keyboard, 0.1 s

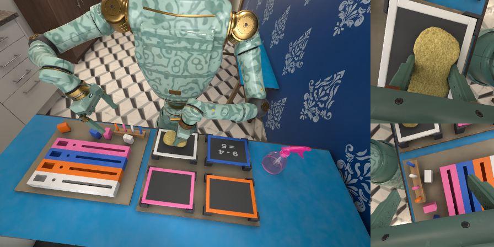R -258 505 407, 42 91 -3, -10 1 -99, 110. L 2 654 423, -30 95 2, 10 0 100, 52. Base. Camera 724, 5 79 61, 100 -7 0

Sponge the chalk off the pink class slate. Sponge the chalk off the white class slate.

L> s15 x1
